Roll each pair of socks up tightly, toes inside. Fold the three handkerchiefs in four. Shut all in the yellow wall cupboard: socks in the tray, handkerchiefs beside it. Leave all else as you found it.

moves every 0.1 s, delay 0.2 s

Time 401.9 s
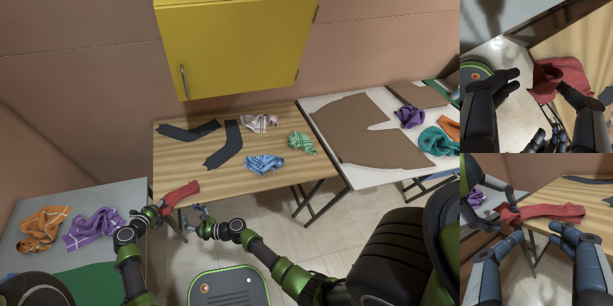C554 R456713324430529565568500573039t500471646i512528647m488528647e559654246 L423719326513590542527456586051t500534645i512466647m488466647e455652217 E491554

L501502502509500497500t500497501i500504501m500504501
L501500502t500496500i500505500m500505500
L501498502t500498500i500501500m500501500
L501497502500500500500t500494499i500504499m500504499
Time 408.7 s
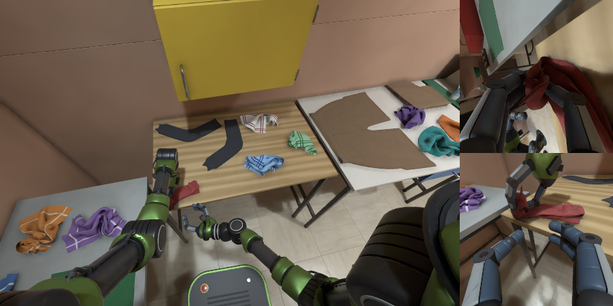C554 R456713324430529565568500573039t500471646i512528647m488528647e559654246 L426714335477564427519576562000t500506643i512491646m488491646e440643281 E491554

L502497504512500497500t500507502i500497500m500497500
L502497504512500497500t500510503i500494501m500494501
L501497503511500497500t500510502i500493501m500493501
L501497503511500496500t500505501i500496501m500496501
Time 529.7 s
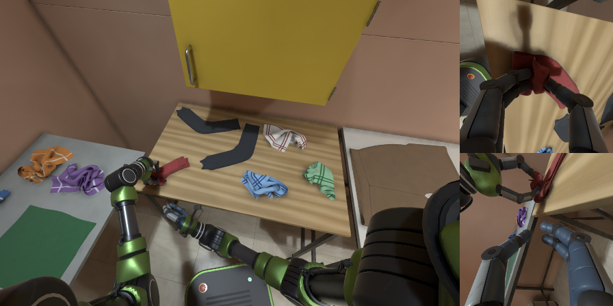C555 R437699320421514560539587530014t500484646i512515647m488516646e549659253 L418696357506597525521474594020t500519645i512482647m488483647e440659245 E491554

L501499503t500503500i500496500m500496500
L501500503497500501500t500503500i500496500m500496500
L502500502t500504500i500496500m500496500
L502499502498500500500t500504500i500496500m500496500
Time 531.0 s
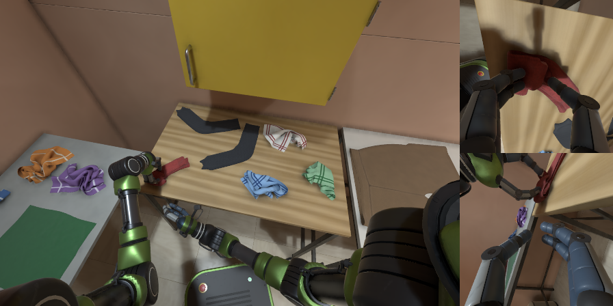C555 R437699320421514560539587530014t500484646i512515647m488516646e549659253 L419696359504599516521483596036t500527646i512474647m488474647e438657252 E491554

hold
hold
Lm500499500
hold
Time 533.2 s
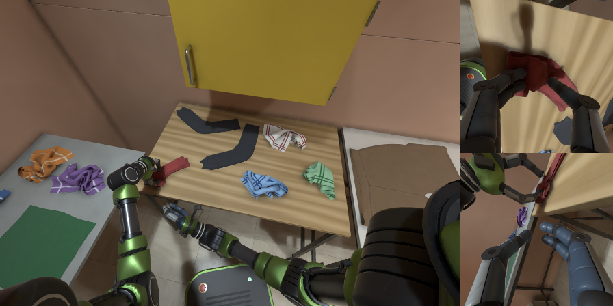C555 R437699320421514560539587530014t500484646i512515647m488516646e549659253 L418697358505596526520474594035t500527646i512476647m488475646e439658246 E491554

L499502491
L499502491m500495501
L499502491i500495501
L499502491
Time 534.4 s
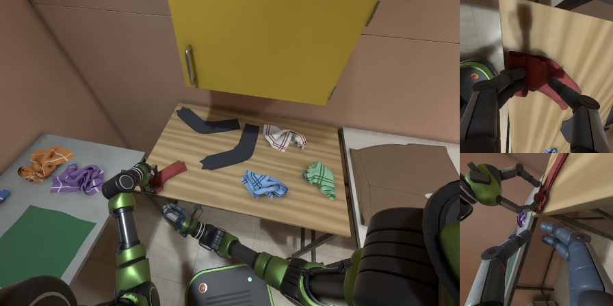C555 R437699320421514560539587530014t500484646i512515647m488516646e548659253 L416697351505596526520474594036t500527646i512474647m488474646e441659240 E491554

hold
Lm500494502
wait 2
L501496498501500500500
L501493497m500495501
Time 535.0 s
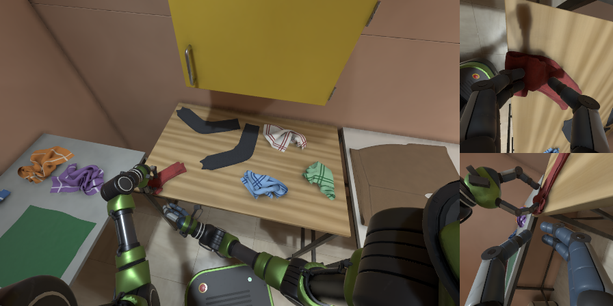C555 R437699320421514560539587530014t500484646i512515647m488516646e548659253 L416697350505596526520474594037t500527646i512473646m488474647e441659239 E491554

L500492495502500500500
L500493493i500498501
L499495490m500499500
L498497487i500502500
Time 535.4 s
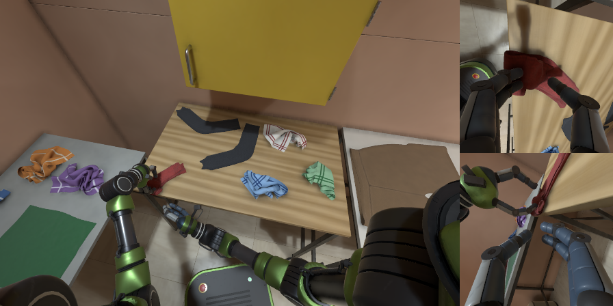C555 R437699320421514560539587530014t500484646i512515647m488516646e549659253 L416695349505596527520473594040t500527646i512470647m488470648e442659238 E491554

L497499484499500500500i500504499m500503499
L497499482
L497501482501500500500m500503499
L497503483503500499500
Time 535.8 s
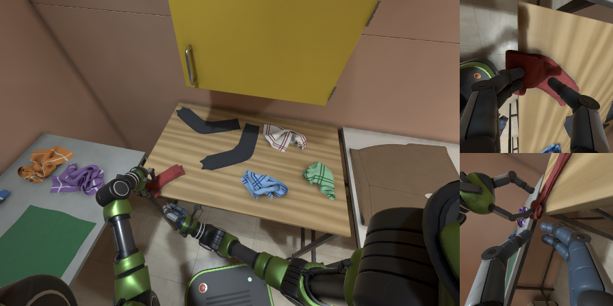C555 R437699320421514560539587530014t500484646i512515647m488516646e549659253 L415695345505596527520472594038t500527646i512472647m488471647e443659235 E491554

L498507485505501499500
L498510487506501499500m500501500
L499512491507500499500
L499513495507500498500
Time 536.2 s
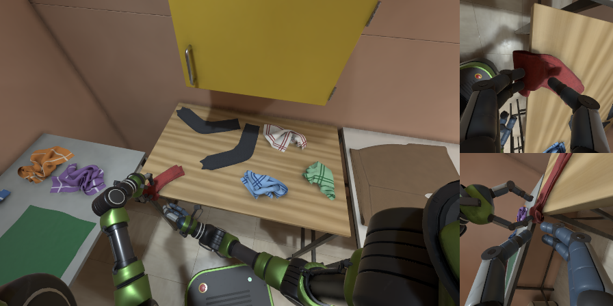C555 R437699320421514560539587530014t500484646i512515647m488516646e549659253 L414696339506595530521469593037t500527646i512473647m488473646e445659230 E491554

L500513497507500498500
L500512498506500499500
L500509498505500499500
L500504499
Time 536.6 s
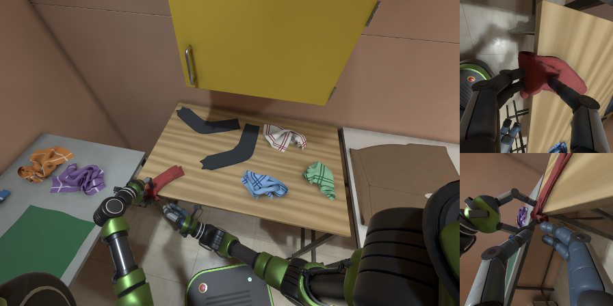C555 R437699320421514560539587530014t500484646i512515647m488516646e549659253 L414700338509592537520462590037t500527646i512474647m488474646e448659226 E491554

L501501499501500500500
hold
hold
hold
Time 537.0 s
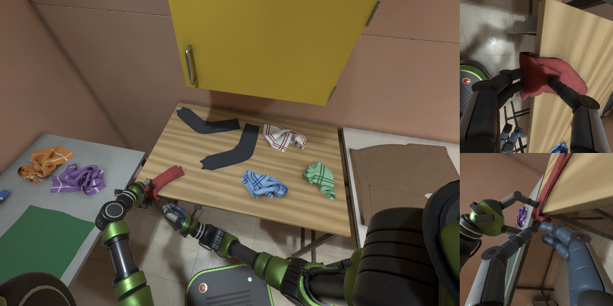C555 R437699320421514560539587530014t500484646i512515647m488516646e549659253 L414702338509591540520459589037t500527646i512474647m488474646e449658225 E491554

L500499498t500503500i500498500m500497500
L500500497499500500500t500504500i500496500m500496500
L500500496498499500500t500505500i500495500m500495500
L500500496
L500500496498500501500t500504500i500496500m500495500
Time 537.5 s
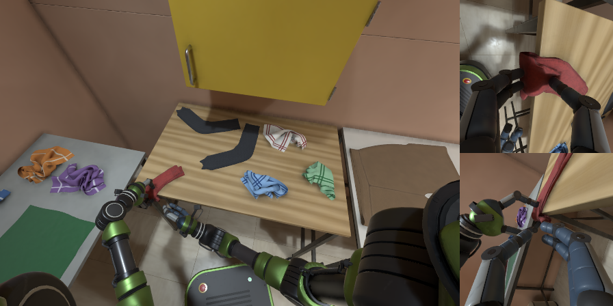C555 R437699320421514560539587530014t500484646i512515647m488516646e549659253 L414702338509591540520459589040t500529646i512472647m488472646e449658225 E491554

L500500495498500501500t500504500i500496500
L500500495498500501500t500505500i500495500m500495500
L500500495498500501500
L499500496498500500500t500505500i500495500m500495500
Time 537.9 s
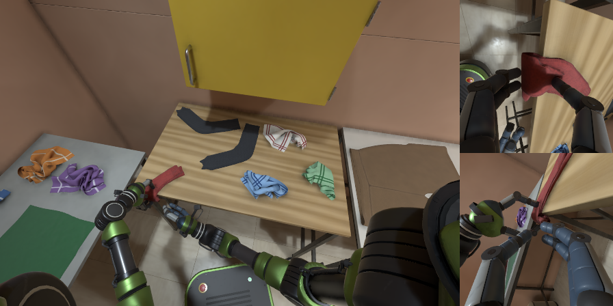C555 R437699320421514560539587530014t500484646i512515647m488516646e549659253 L414702336508592538520461590050t500534646i512467647m488467646e449658225 E491554

L499500496498500500500
hold
hold
hold
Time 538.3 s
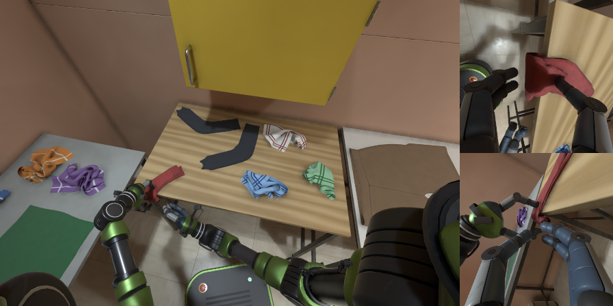C555 R437699320421514560539587530014t500484646i512515647m488516646e549659253 L413703335508593536520464591060t500539646i512462647m488462646e449658225 E491554

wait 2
L501501499
hold
L501502499
L501502499
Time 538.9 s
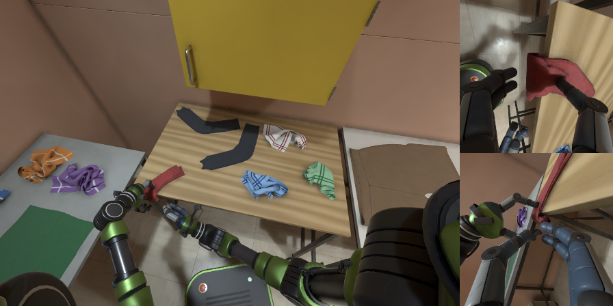C555 R437699320421514560539587530014t500484646i512515647m488516646e549659253 L413703335508593535520464591062t500540646i512461647m488461646e449658225 E491554

L500502499
L500502499
L500502499
L501502500
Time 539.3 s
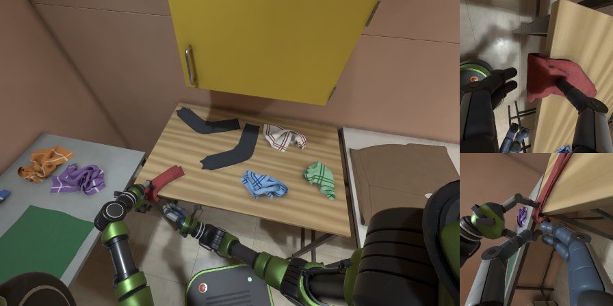C555 R437699320421514560539587530014t500484646i512515647m488516646e549659253 L413704335508593535520464591062t500540646i512461647m488461646e449658225 E491554

L501502502
L502502503
L502502504
L502502505
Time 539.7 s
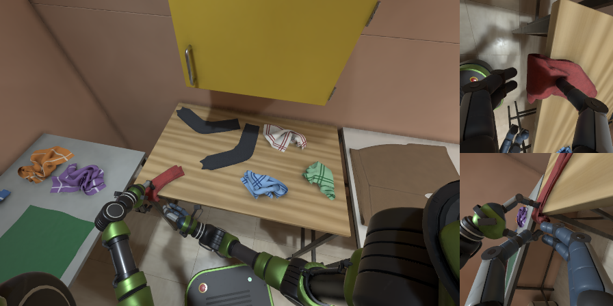C555 R437699320421514560539587530014t500484646i512515647m488516646e549659253 L413704335508593535520464591062t500540645i512461647m488461646e449658225 E491554

L502501505
L502501505
L502501505
L502501505
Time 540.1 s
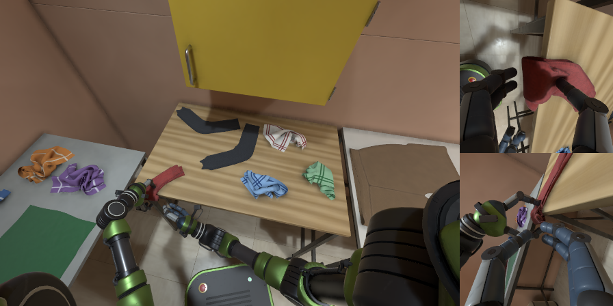C554 R437699320421514560539587530014t500484646i512515647m488516646e548659253 L413704337508593536520464591062t500540645i512461647m488461646e448659226 E491554

L501501504
L501502504
L501501505
L502501505
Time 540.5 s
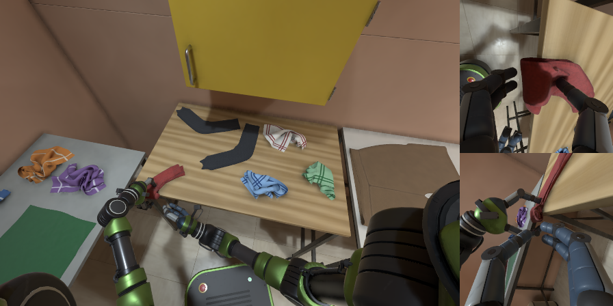C555 R437699320421514560539587530014t500484646i512515647m488516646e549659253 L414704339508593536520464591062t500540645i512461647m488461646e448659227 E491554

L502501505t500501500
hold
L501501502
hold
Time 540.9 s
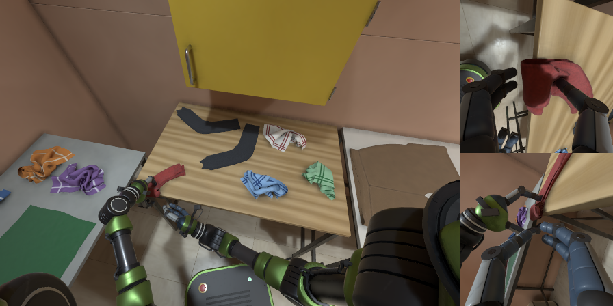C555 R437699320421514560539587530014t500484646i512515647m488516646e549659253 L414704340508593536520464591062t500541645i512461647m488461646e447659228 E491554

Lt500500501
hold
Lt500499501
L501499500t500499500
Lt500496500i500503500m500503500
L501500501497500501500t500497500
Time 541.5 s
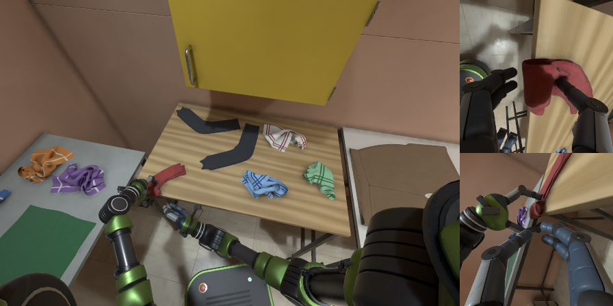C554 R437699320421514560539587530014t500484646i512515647m488516646e549659253 L414704341508593536520464591063t500541646i512461647m488461646e446659228 E491554

L501499502
L501498502496500501500t500492499i500505500m500505500
L501498502496500501500t500499500i500501500m500501500
L501498503496500501500t500495499i500504499m500504499
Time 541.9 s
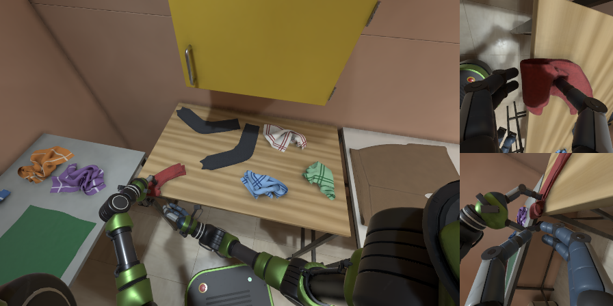C555 R437699320421514560539587530014t500484646i512515647m488516646e549659253 L414704341507594534520466592058t500539646i512464647m488464646e446659229 E491554

L501498502497500501500t500497500i500502500m500502500
L501497502t500496500i500503500m500503500
L501496501502500500500t500492499i500506499m500506499
L501495500506500499500t500498500i500502500m500501500
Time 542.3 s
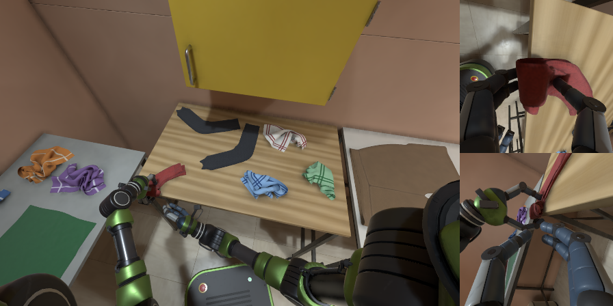C555 R437699320421514560539587530014t500484646i512515647m488516646e549659253 L415703342506595530520469593051t500535645i512467646m488467646e445659231 E491554

L500495498510500498500t500501500i500499500m500499500
L500495497512500498500t500504501i500496501m500496501
L500495497512500497500
L500495498513500497500
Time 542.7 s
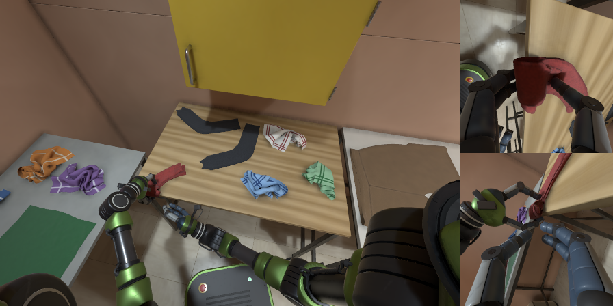C555 R437699320421514560539587530014t500484646i512515647m488516646e549659253 L415702342508593536520463591046t500532645i512469646m488469646e446659229 E491554

L500495498515500497500t500501500
L500496497517500497500t500504500i500496500m500496500
L500495495518500496500
L500495495519500496500m500497500
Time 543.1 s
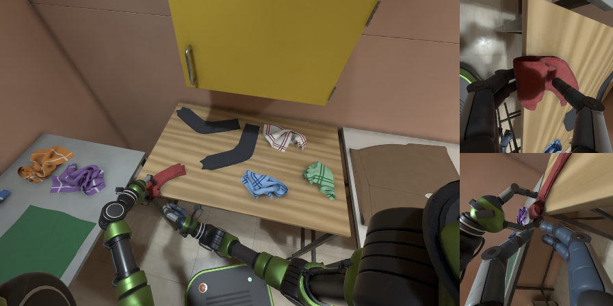C555 R437699320421514560539587530014t500484646i512515647m488516646e549659253 L415700342511586550518449584051t500535646i512467647m488467647e449659225 E491554

L500496495518500496500t500501500
L499498495516500497500t500499500i500501500m500501500
L499499494514500497500t500495499i500504499m500504499
L499499494513500497500t500498500i500502500m500502500
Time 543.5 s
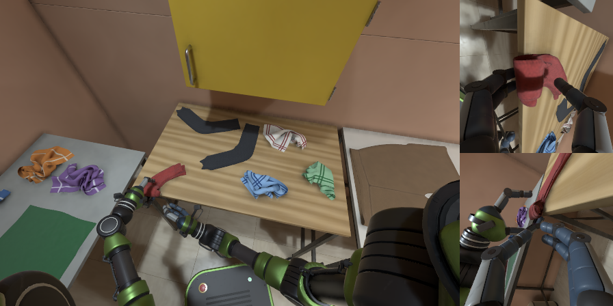C555 R437699320421514560539587530014t500484646i512515647m488516646e549659253 L415699341515573567516432571057t500538646i512464647m488464647e452658221 E491554

L500499495510500498500t500495500i500504500m500504500
Lt500501500i500499500m500499500
Lt500501500i500499500m500499500
hold
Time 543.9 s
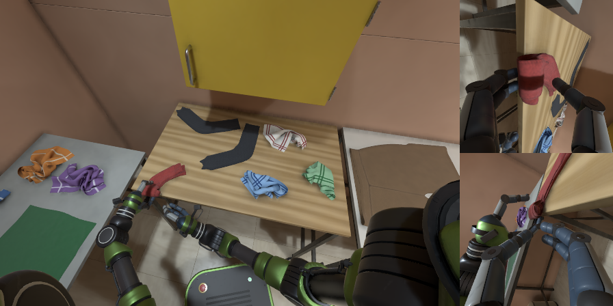C555 R437699320421514560539587530014t500484646i512515647m488516646e549659253 L414698340517563576514422561050t500534645i512467647m488467646e454657220 E491554

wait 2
L500500498501500500500t500498500i500502500m500501500
L500500497502499500500t500495500i500504500m500504500
L500501497503499499500t500499500i500501500m500500501
L500501496504500499500t500496500i500503500m500503500
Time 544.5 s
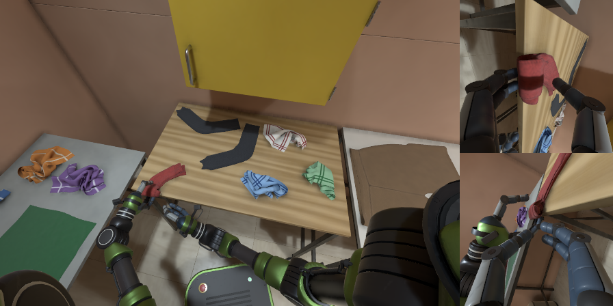C555 R437699320421514560539587530014t500484646i512515647m488516646e549659253 L414699340517562577513421560051t500534645i512466647m488466646e454657220 E491554

L500501496504500499500i500503500m500503500
L500502496504500499500t500495500i500505500m500505500
L500502496503500499500t500495500i500505500m500505500
L500502496503500499500t500495500i500505500m500505500
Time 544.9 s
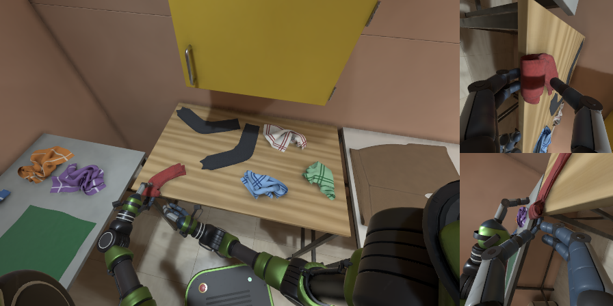C555 R437699320421514560539587530014t500484646i512515647m488516646e549659253 L414699339517558579512419557044t500530645i512470647m488469647e455657220 E491554

Lt500495500i500505500m500505500
L500501497t500495500i500505500m500505500
L500501498t500496500i500505500m500505500
L500502497t500495500i500505500m500505500
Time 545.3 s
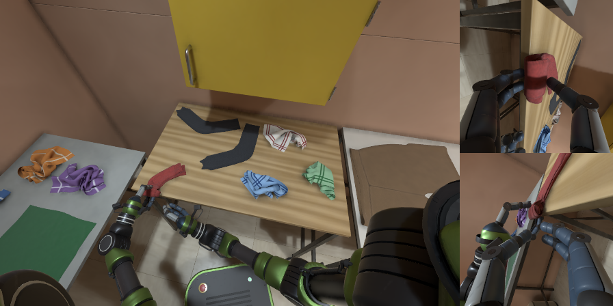C555 R437699320421514560539587530014t500484646i512515647m488516646e549659253 L414700338517556581511417555032t500524645i512475647m488475647e455657220 E491554

Li500505500m500505500
L500501497t500495500i500505500m500505500
L501501498499500501500t500496500i500505500m500505500
L501501498t500498500i500502500m500502500
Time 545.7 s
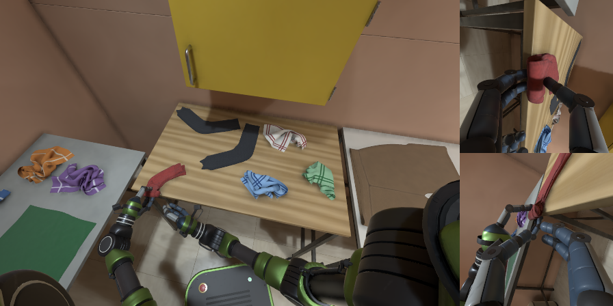C555 R437699320421514560539587530014t500484646i512515647m488516646e549659253 L414700337517556581511417555022t500519645i512481647m488480647e456657220 E491554

Lt500494498i500505498m500505498
L500500498499500500500t500490496i500508497m500508497
L500500499499500500500t500490496i500508497m500508497
hold
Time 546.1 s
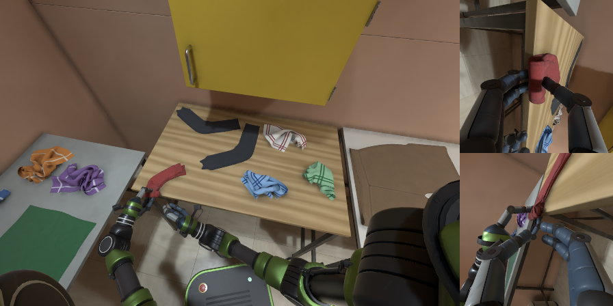C555 R437699320421514560539587530014t500484646i512515647m488516646e549659253 L414701337517557581512418555012t500515645i512485646m488485646e456657220 E491554

Lt500494498i500505499
L501499499
hold
Lm500505499
Lt500493497
Li500505498
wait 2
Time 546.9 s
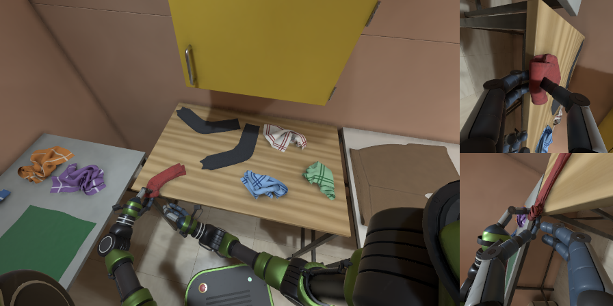C555 R437699320421514560539587530014t500484646i512515647m488516646e549659253 L414701337517557580512418556006t500511644i512489645m488488645e456657220 E491554

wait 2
L501497500496500501500
L501494500491500502500
L501491501487501503500
L500491501486500503500
L500491501485500503500
L501492502485501503500
